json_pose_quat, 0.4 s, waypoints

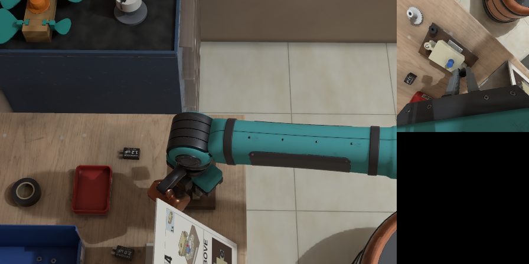R 730 -134 71, -1 0 -100, -73 68 0, 16. Camera 719 407 1363, 0 -46 -89, -100 3 -2
{"arm": {"position": [0.730, -0.134, 0.071], "rotation": [0.002, 0.399, -0.917, -0.002], "gripper": 0.016}}

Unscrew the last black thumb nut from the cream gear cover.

{"arm": {"position": [0.730, -0.134, 0.079], "rotation": [0.003, 0.320, -0.948, -0.003], "gripper": 0.011}}
